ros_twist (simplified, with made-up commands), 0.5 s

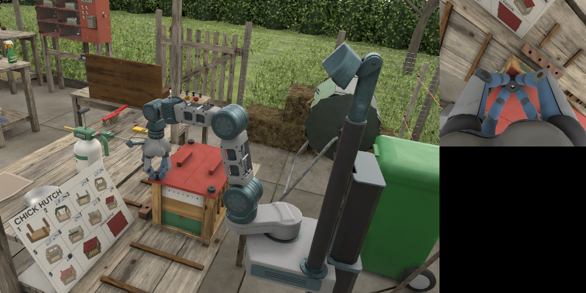R 564 -9 259, 0 0 -100, -26 -96 0, 23, tips 0 -21 157, 21 0 156, 0 21 157, -21 0 157. Base. Camera 117 1011 950, 18 -87 -45, -97 -24 8

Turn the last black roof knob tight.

twist: {linear: {x: 0.000, y: 0.000, z: 0.000}, angular: {x: 0.00, y: 0.00, z: 0.01}}
gripper: {position: 0.039}
thumb: {thumb_x: 0.000, thumb_y: -0.070, thumb_z: 0.029}
index: {index_x: 0.090, index_y: 0.002, index_z: 0.049}
middle: {middle_x: 0.002, middle_y: 0.095, middle_z: 0.053}
ring: {ring_x: -0.092, ring_y: 0.002, ring_z: 0.051}
cmd_vel: {linear: {x: 0.000, y: 0.000}, angular: {z: 0.000}}
